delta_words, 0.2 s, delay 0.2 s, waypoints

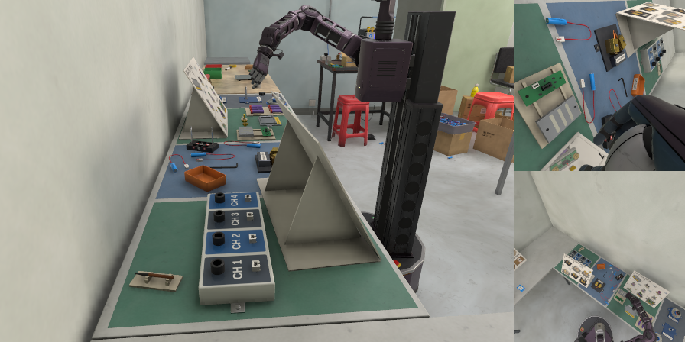R -13 273 1454, -52 84 16, 12 26 -96, 14, tips 12 20 104, 13 58 105, 5 37 62, -9 33 55, -18 33 50. Base. Camera 460, 0 41 91, 100 0 0

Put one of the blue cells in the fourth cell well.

R left 3 down 2 near 3 tipaway 0t500500500i500500500m500500501r500500501l500500501 B537580565
